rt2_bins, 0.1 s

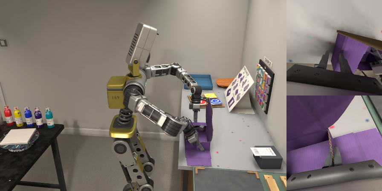R 460 -182 19, 57 -7 -82, -10 -99 1, 3. L 446 64 80, -1 -25 -97, -4 -97 25, 32. Base. Camera 220 -1530 961, -7 91 -40, 100 7 -3

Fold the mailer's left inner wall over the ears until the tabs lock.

0 128 128 126 128 128 128 255 127 129 128 114 129 128 180 128 128 128
